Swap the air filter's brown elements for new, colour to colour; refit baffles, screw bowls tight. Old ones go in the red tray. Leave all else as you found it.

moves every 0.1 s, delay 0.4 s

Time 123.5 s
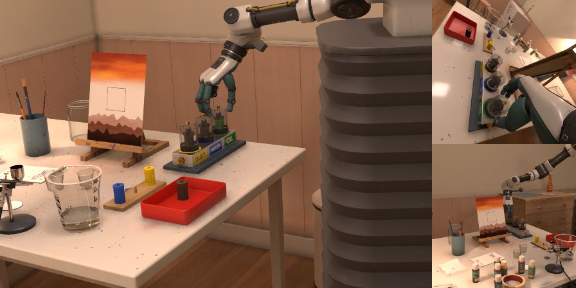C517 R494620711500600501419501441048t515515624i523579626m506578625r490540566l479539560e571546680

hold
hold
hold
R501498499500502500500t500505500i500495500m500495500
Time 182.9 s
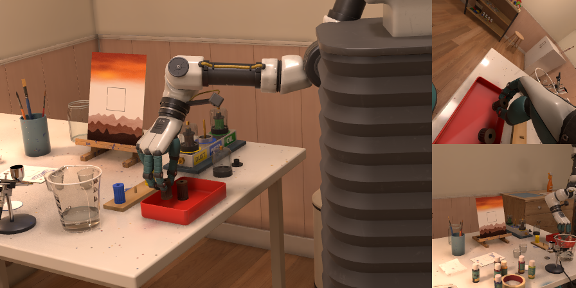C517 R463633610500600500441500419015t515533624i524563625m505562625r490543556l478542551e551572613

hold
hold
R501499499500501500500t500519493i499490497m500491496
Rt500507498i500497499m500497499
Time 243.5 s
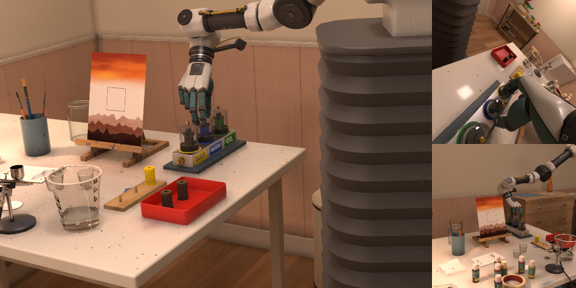C517 R484619694501600500472500404048t515515625i524578626m506578626r490540566l479539559e543547668

R502498499500539501500t501509499i499494499m500495499r500500499
R502498499500541500500t502521495i498488497m500490496r500500497l500501498
R502498499500542500500t504532491i498484496m500485494l501500497
R502498499501541500500t505532491i498484496m500484494r500500497l501501497
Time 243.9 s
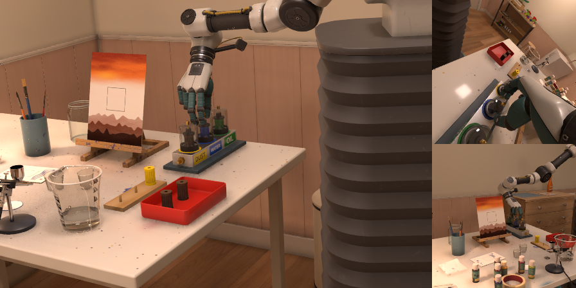C517 R483620694501600500460501408043t514517625i524575626m506575626r490540566l479539559e549550670

R501498498501540501500t505530491r500500497l501501498
R501498498500539501500i498483496r500500497l501501498
R501498498500538501500r500500497l500500498
R501498498500539500500r500500497l500500498
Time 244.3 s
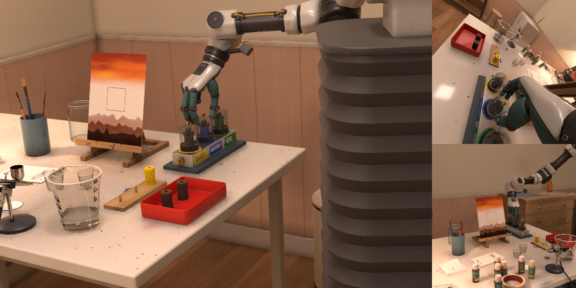C517 R484620694501600500412501453039t513520624i524574625m506574625r490540563l479539557e575554673

R500498498501540500500
R500498498501542500500t506530492i497483496r500501498l500501498
R500498498501544500500
R500498498501540500500
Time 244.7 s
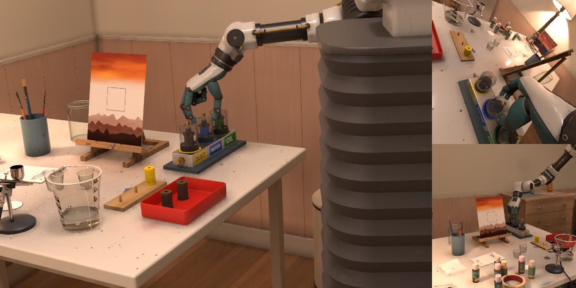C517 R484620694501600500400501500039t513520624i525574625m506574625r490540560l479540554e582557669

R500497498501534500500t506530491r499501499l500501499
R500498498501529500500
R500498498501525500500
R499497498501522500500r500501499
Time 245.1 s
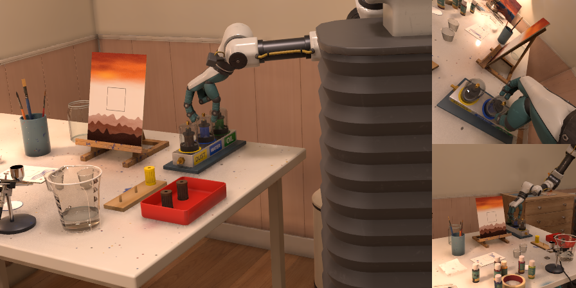C517 R484620694500600499422501563039t514520624i524574626m506574625r490541558l479541552e579568654

R499497498500520500500
R499497498500520500500
R499497499500519500500
R499497499501519500500
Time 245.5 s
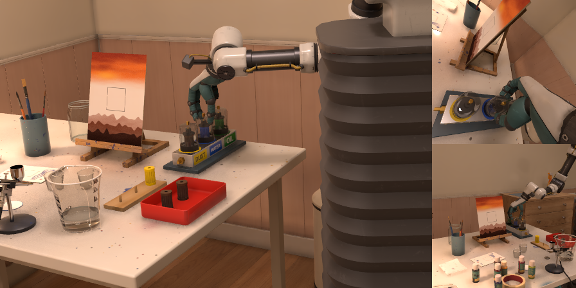C517 R484620694500600500453500588039t515520624i524574626m506574625r490542557l478542551e572571647

R499497499501520499500
R499497499500520499500
R500497499500519500500
R500497499501519500500
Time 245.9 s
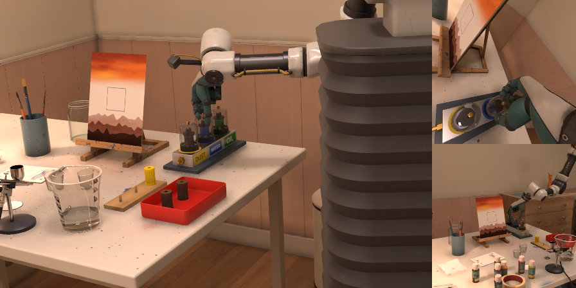C517 R484620694500600499477501597039t514520624i524574626m506574625r490542556l478542551e567572644

R501497499501519500500t509530491m499483494
R501497499500515500500
R501497499500510500500t512530491
R501497499500508499500
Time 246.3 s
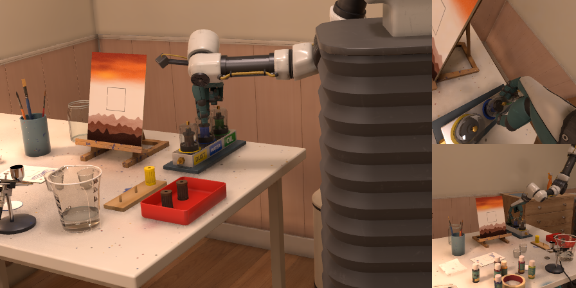C517 R484620694500600499504501600039t512520624i525573626m507574625r490542556l478542551e559571641

R501497499500507499500
R501497499500507500500
R502497499500508500500t514530491
R502497499500508500500
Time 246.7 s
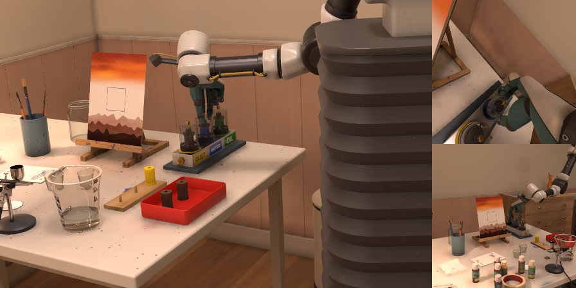C517 R484620694500600500525500597039t511520624i525573626m507574625r490542556l478542551e553569639

R501498499500497500500
hold
Rt515531491
hold
